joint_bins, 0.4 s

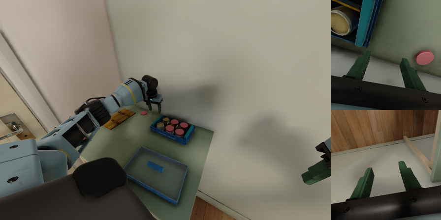R joints 125 33 -76 103 95 -101 57, 496 -128 543, 14 4 -99, -24 97 0, 50. L joints 98 55 -56 65 67 -90 23, 615 533 406, 21 8 -97, -33 94 0, 59. Torso joints 407. Base. Head 41 32. Camera 181 59 803, 64 56 -53, 66 -75 0

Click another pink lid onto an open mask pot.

129 128 128 128 128 127 128 115 134 133 131 82 125 146 98 137 127 128 128 128 128 128
